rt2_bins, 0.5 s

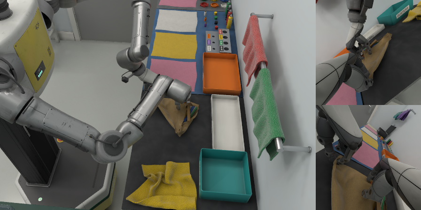R 640 97 23, 1 3 -100, 21 98 3, 17, tips 15 27 134, 16 74 135, 7 47 80, -11 43 71. L 519 129 24, 2 -1 -100, -99 10 -2, 0, tips 18 -44 133, 18 -59 134, 7 -49 68, -11 -46 60. Base. Camera 608 -766 1036, -5 64 -77, 100 7 0

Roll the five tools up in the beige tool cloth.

0 128 128 122 128 128 128 213 128 128 128 128 128 128 128 128 128 128 128 128 128 128 128 128 128 128 254 128 128 128 128 128 128 128 128 128 128 128 128 128 128 128
